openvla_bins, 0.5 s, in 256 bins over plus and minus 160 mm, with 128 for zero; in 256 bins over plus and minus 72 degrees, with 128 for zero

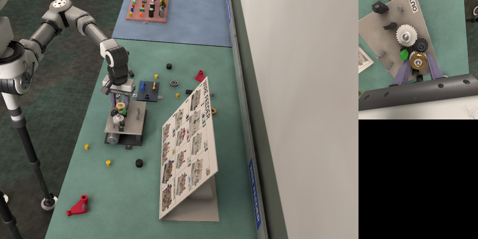R -229 -57 1381, -6 72 69, -98 -18 11, 40. Base. Camera 1016, 7 -72 -69

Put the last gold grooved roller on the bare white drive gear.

132 111 109 127 127 128 93 128 128 128
